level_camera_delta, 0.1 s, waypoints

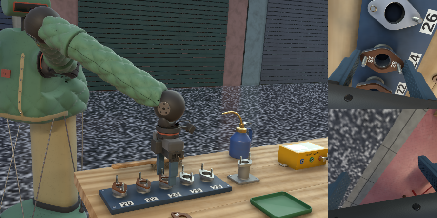R -778 122 1266, 0 100 0, 94 0 -34, 110. L 22 406 928, 0 100 0, 43 1 -90, 69. Camera 454, 1 22 98, 100 -4 0

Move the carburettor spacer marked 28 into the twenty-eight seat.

R500500500500500500500 L500476500500499500489
